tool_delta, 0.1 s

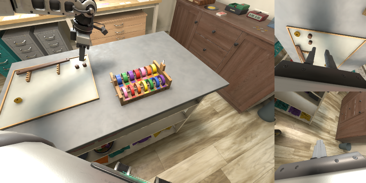R 624 309 -33, -5 78 62, 53 -50 68, 0. L -261 320 463, -38 92 -8, 29 3 -96, 31. Base. Head 18 52. Camera 428, 0 79 62, 100 0 0

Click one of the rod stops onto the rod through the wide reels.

R500499500500500500500 L510469522498483500497 B500500500 E499500
